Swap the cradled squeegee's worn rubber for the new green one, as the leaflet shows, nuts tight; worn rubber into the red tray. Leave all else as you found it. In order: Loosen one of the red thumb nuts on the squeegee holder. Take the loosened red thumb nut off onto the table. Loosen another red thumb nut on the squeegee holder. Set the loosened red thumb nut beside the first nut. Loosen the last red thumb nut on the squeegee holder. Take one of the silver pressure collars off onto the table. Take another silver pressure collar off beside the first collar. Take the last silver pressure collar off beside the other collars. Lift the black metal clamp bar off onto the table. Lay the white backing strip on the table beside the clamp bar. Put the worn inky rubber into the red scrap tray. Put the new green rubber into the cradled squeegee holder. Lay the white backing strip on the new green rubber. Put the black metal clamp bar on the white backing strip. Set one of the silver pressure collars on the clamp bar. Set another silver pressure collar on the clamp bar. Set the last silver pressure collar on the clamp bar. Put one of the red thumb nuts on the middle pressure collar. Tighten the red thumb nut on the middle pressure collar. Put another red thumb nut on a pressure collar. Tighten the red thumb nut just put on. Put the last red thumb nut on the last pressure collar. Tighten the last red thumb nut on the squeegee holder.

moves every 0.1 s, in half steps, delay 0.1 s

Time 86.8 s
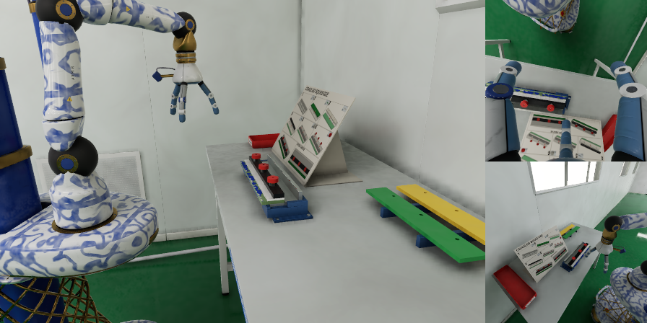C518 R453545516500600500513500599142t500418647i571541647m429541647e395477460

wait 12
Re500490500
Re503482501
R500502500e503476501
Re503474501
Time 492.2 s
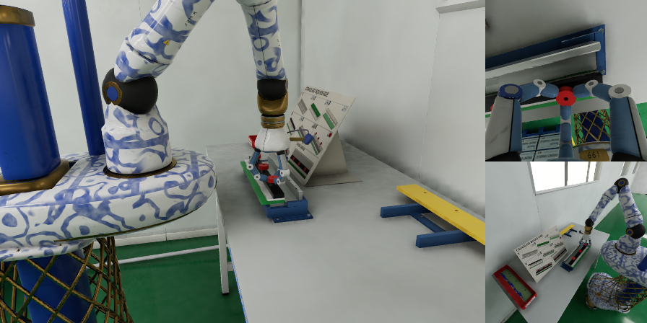C518 R514584464499600500444500417024t500479632i517510632m482509632e493458418

R500500500498538501500t500506496i490494493m511495493
R500498500498566501500i489494493m511494493
R500498500500592500500t500507496i488494492m512494492
R499498498500606500500t500508496i486493491m513493491
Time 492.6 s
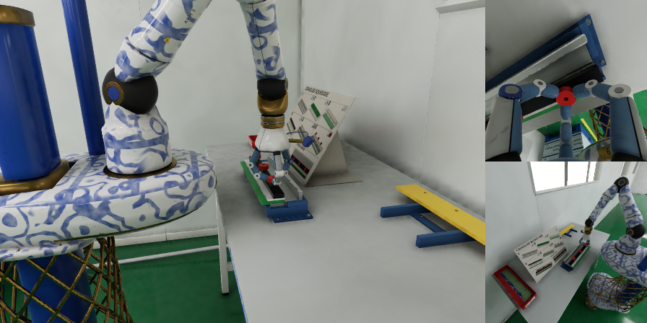C518 R514584464500600500414500449024t500480631i517509632m483510632e491455423

R499498498498610501500t500509495i485492490m514492490
R499498498498610501500t500510494i485492489m515492489
R500498500500612500500
R499498498500612500500
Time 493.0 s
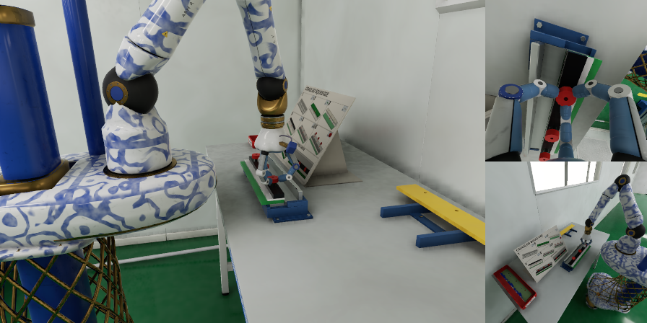C518 R514584464500600500404500528023t500480631i517509632m483510632e488452431

R499498498499610503500
R500498500499610503500
R500498500498612501500
R500498500498612501500
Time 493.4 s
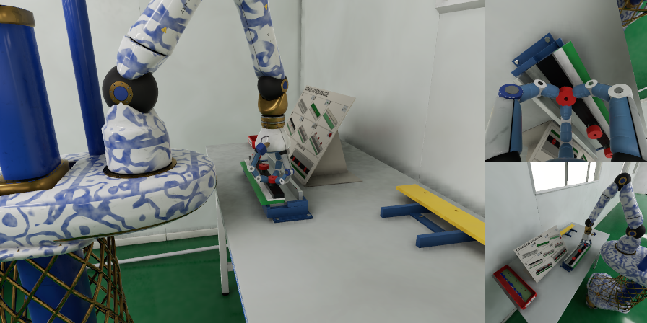C518 R514584464499600500455500589023t500480631i517510632m483510632e486450438

R499498498500610500500
R499498498500610500500
R499498498498610501500
R499498498498610501500
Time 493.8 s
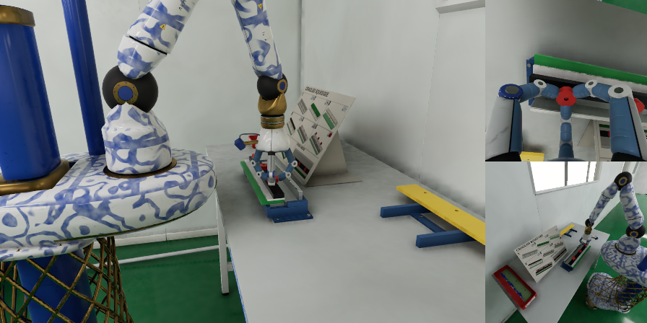C518 R514584464500600500534500594023t500480631i517510632m483510632e484449444

R500498500498610501500
R500498500500612500500
R499498498499612498500
R499498498497610499500i484493489
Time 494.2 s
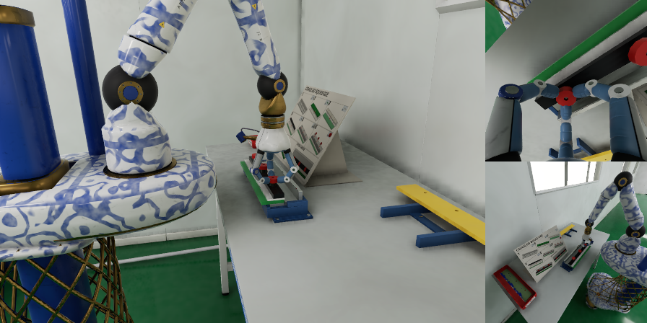C518 R514584464500600500592500539023t500480631i517510632m483510632e481449451

R500498500498610501500
R500498500500610500500
R499498498500610500500
R499498498500610500500
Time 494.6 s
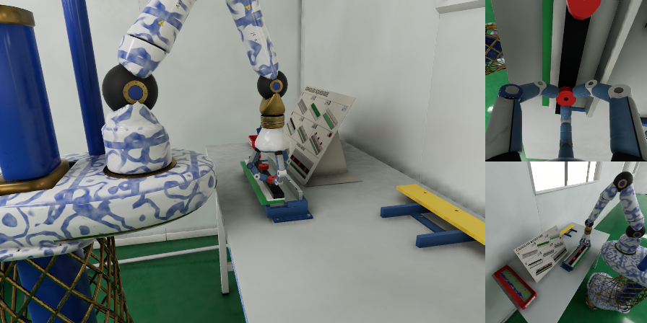C518 R514584464499600500592501460023t500480631i517510632m483510632e479449457

R499498498498610501500
R499498498497610499500
R499498498497610499500
R499498498499612498500
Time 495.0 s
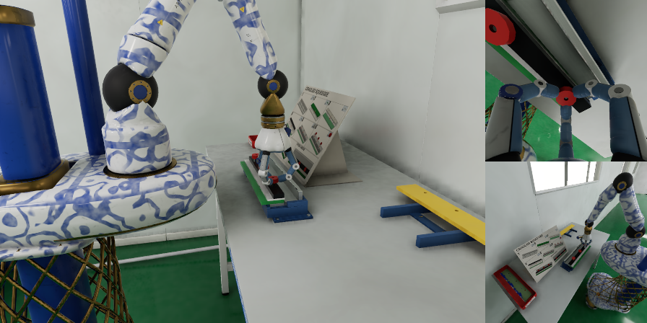C518 R514584465499600500534500406023t500480631i517509632m483510632e476450463

R499498498500612500500
R499498498500612500500t500508495i485496490m512492491
R497498499500610500500t500509495i482498490m512489491
R497498499499610498500i480500489m512487490
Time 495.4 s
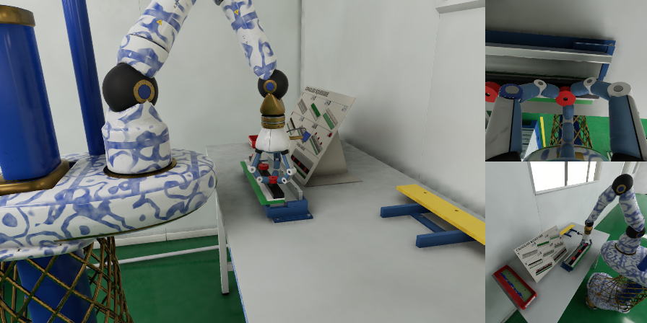C518 R514584465499600501455501411024t500480631i519505632m485514632e474452470

R497498499497612499500t500509495
R500500500500596500500t500509494i480501488m510485489
R500500500500568500500i482500489m509483489
R502500499500546500500i483499490m507481489
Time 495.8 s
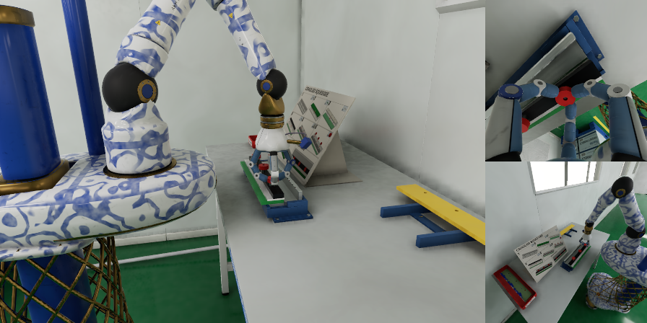C518 R513584464500600501409500458023t500479632i516508631m488516632e471454476

R501500502500482500500
Rt500511493i485499491m506478489
hold
Ri489498493
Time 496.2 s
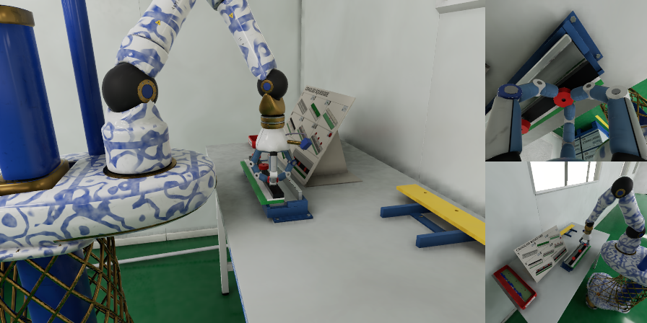C518 R514584464499600501413500451023t500478632i512509630m485515632e472454475

hold
R500500500500500500500t500512492i489498494m508478488
hold
R501500502
Ri491499495m508478488
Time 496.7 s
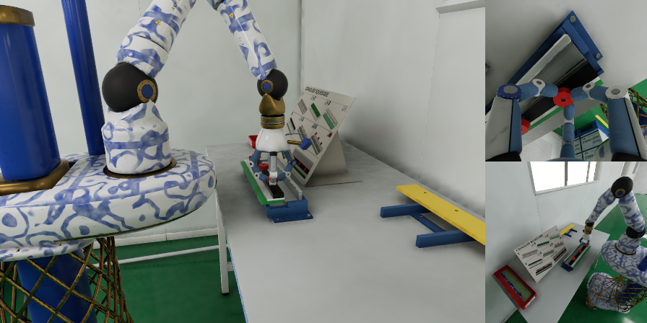C518 R513584464499600502413500451023t500478632i512509631m485514632e472454475

R500500500500500500500
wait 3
Rt500510494i494499497m509484491
Rt500503498i498500499m503495498
Rt500499500i501500500m499500500
Rt500498500i501501500m499501500
Rt500498500i501501500m498501500
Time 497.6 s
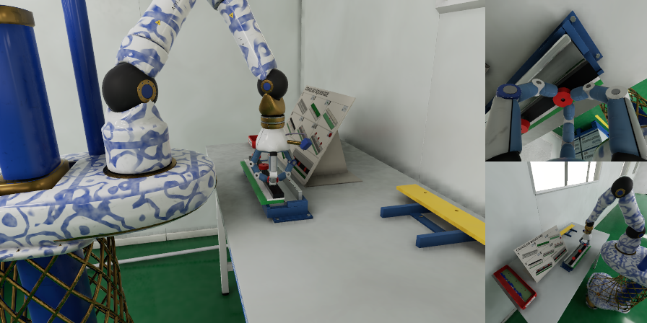C518 R514584464499600502413500451024t500476632i512509631m484515633e472453474

Rt500497500i502501500m497501500
Rt500496500i506503500m495501500
Rt500498500i508503501m496499500
Rt500501500m497498500
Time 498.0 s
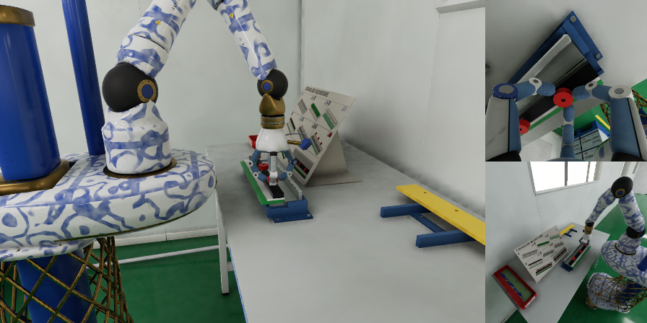C518 R514584464499600502413500451034t500472632i518512631m480516633e472454475

Rt500501500i504501501m498498500
hold
Ri502500501m499499500
R500500500500496500500
R501500502499476498500
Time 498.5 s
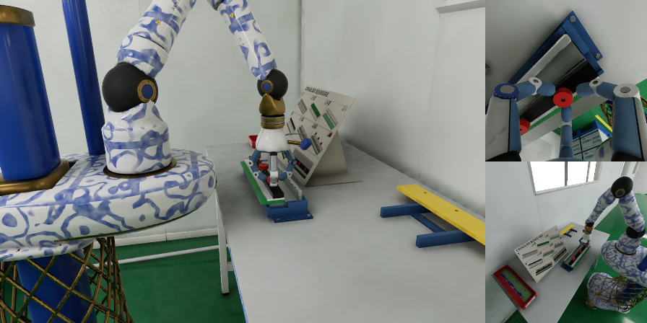C518 R513584464499600502413500451036t500473632i522513632m478513633e472454475

R501500502499450498500
R500500500499424498500
R502500499498404501500
R501500497498396501500
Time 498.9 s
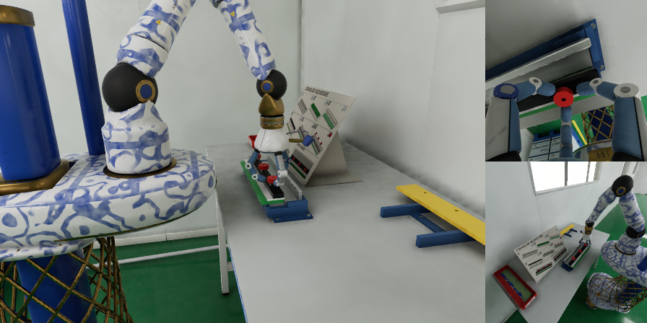C518 R514585464500600500449500414036t500473632i523513633m478513633e473452470

R501500497500394500500t500503500i497499500m502498500
R499500498500394500500t500505500i496498500m504497500
R500498500500398500500t500501500i496498500m504498500
R500500500500414500500t500499500i496497500m505498500
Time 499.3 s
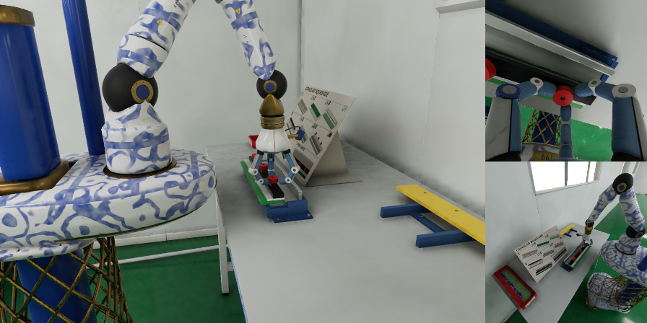C518 R514585464500600500523500403030t500475633i519511633m481511633e476450464

R499500498500436500500i496497500m505498500
R499500498500464500500i496497500m504497500
Ri499500500m504497500
Rt500502499i499499499m501499499
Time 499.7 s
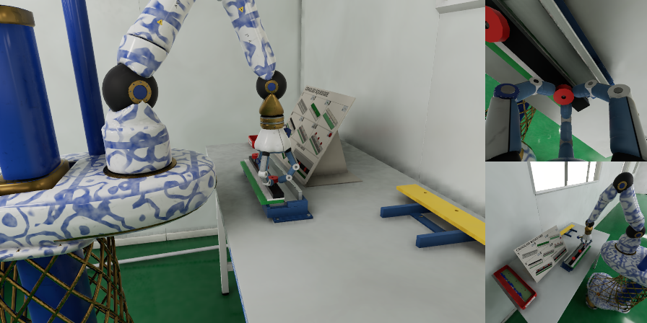C518 R514585464501600500552499415026t500474633i517510633m485509633e477450461

Rt500507497i493496495m506497495
Rt500510496i488493492m511494492
R500498500t500510496i488493492m511494492
R500498500500514500500
R500498500500538500500t500509495i487492491m511493492
R497498499500566500500t500511494i485491490m512491491
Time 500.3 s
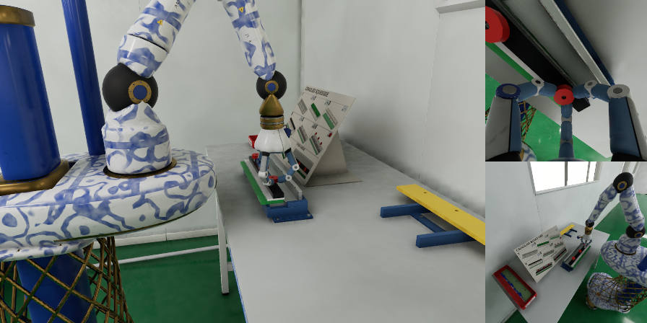C518 R514585464500600500545500411023t500476632i516509632m487509632e477450462

R497498499500592500500t500512493i483492488m513490489
R497498499500592500500m511489490
R497498499500568500500i482495488m511487489
R498498501499546498500t500511494i485496490m507487491
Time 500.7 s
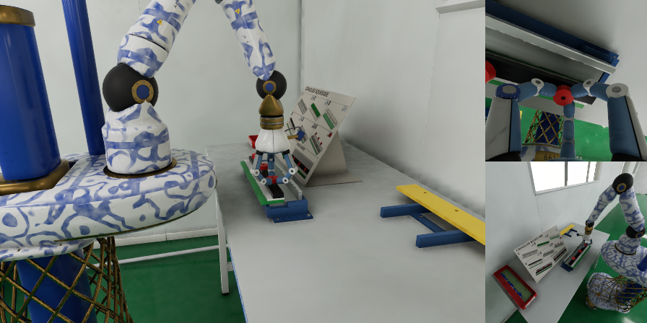C518 R513585464500600500488500401021t500476632i516505632m491512631e475451467

R498498501499538498500t500512494i482497490m507485491
R497496499500538500500m506483491
R500500500500488500500i482499490m505482491
Rt500512493
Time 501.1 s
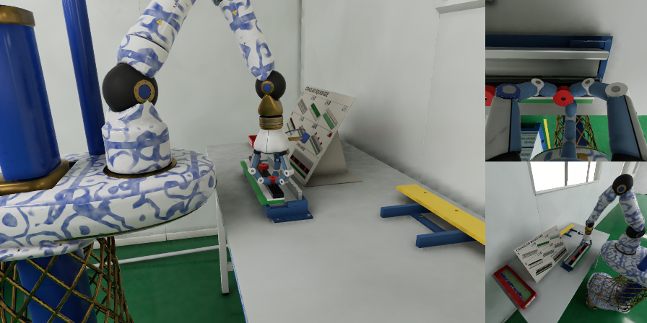C518 R513585464500600500465500406021t500476632i516504632m492513631e474451468

R500500500m505482490
hold
Rm506481490
Rt500507496i491498495m504489495
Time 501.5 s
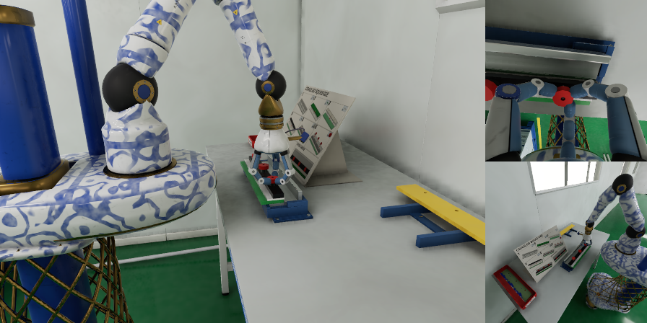C518 R513585464501600500477500403021t500476632i515506632m490512631e475451468

R498500501500504500500t500501500i499500500m501499500
R498500501500506500500t500499500i501500500m500501500
R498500501500508500500t500499500i501501500m498500500
R500500500500508500500t500498500i501501500m497500500
R500500500500506500500t500498500i501502500m497500500
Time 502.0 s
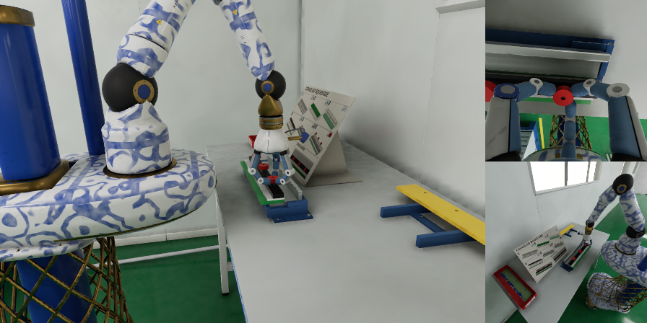C518 R513585464501600500473501404025t500474633i517507632m490514632e474451468

R500494500500504500500t500492500i508506499m488504500
R500484500t500494500i508507500m488502501
R500466500t500496501i508506500m488502500
R502444499t500496506i509507506m488503506
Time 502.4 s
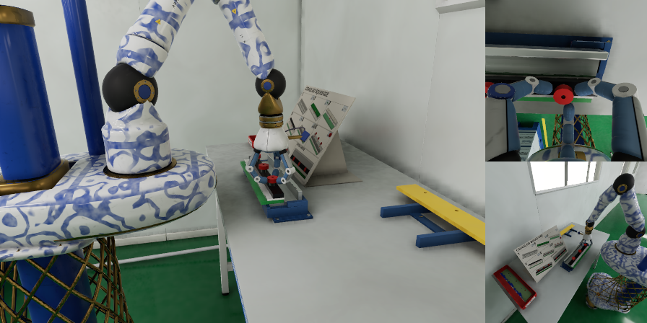C518 R513583464501600501470501405042t500467633i524513632m479516632e471449467

R500426494t500489513i512508512m487506512
R496414482t500485511i514509513m485508513
R491416467t500483506i514508508m485508508
R489428457t500484502i514508503m485508503
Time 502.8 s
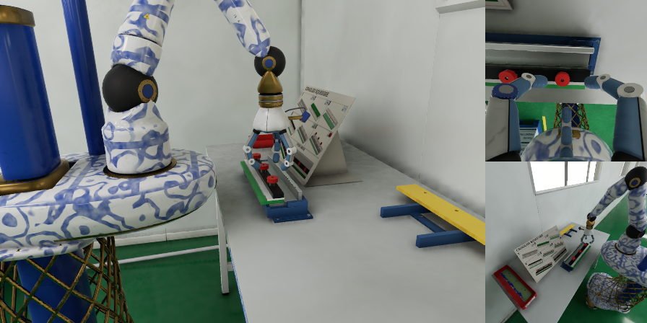C518 R513567461501600501470501405075t500454645i539523645m461523645e458441458

R489446457t500483501i515509501m485508501
R491466467t500481500i516509500m484509500
R493482481t500481500i516509500m484509500
Rt500484499i515509499m485509499
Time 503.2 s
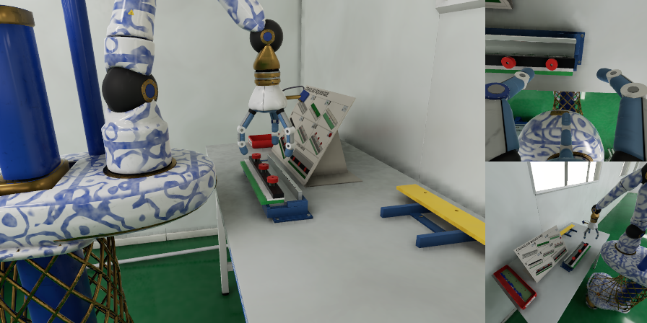C518 R510557454501600501470501405119t500431647i558533647m442534647e452437448

R501498497i511506499m489506499
Ri505503500
Rt500499500
hold
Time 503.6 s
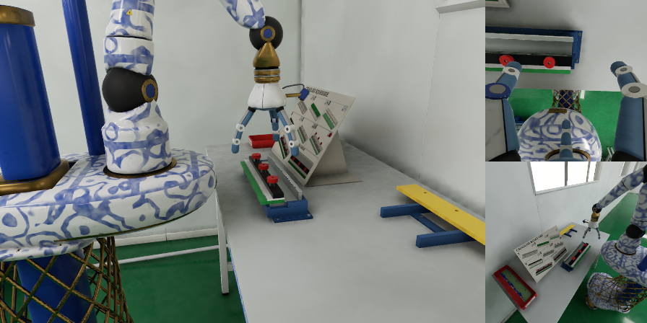C518 R510556453500600501470501404142t500418646i571541646m429541646e452437448

hold
hold
hold
hold
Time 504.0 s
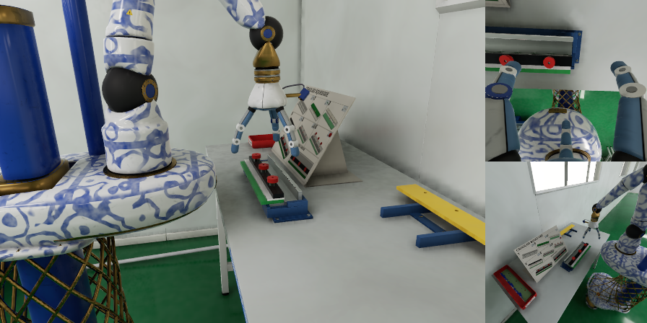C518 R510556453500600501470501404142t500418646i571541647m429541646e452437448

hold
hold
hold
hold
